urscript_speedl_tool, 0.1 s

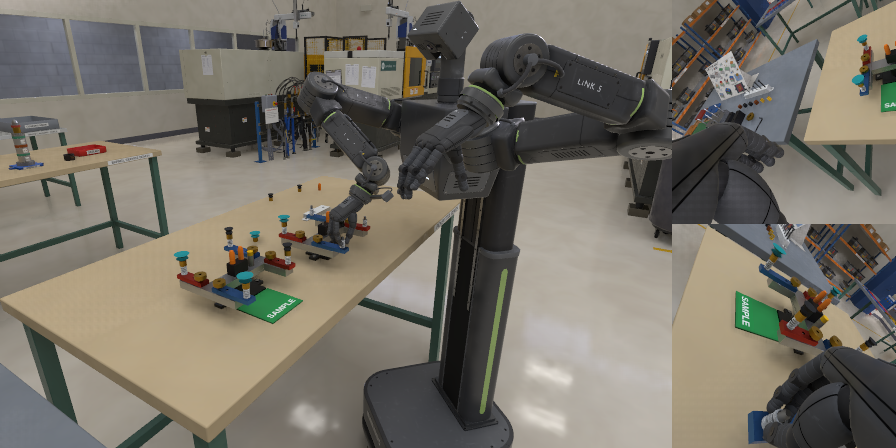R 18 431 1002, -2 100 -3, -92 -3 -40, 6, tips 12 30 104, 20 48 105, 5 49 105, -8 35 47, -18 35 43. L 147 172 603, 0 100 0, 97 0 24, 81, tips 13 10 103, 18 -89 104, 3 -89 105, -11 -90 102, -24 -88 86. Base. Camera 521, 0 36 93, 100 0 0

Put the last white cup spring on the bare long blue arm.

speedl(in_tool([0.001, 0.004, 0.004, 0.00, 0.00, 0.00]), a=5) # right
rq_move(255) # right
set_thumb([0.000, 0.000, 0.000]) # right
set_index([0.000, 0.000, 0.000]) # right
set_middle([0.000, 0.000, 0.000]) # right
set_ring([0.000, 0.000, 0.000]) # right
set_little([0.000, 0.000, 0.000]) # right
speedl(in_tool([0.000, 0.000, 0.000, 0.00, 0.00, 0.00]), a=5) # left
rq_move(0) # left
set_thumb([0.000, 0.000, 0.000]) # left
set_index([0.000, 0.000, 0.000]) # left
set_middle([0.000, 0.000, 0.000]) # left
set_ring([0.000, 0.000, 0.000]) # left
set_little([0.000, 0.000, 0.000]) # left
set_base([0.000, 0.000, 0.00])
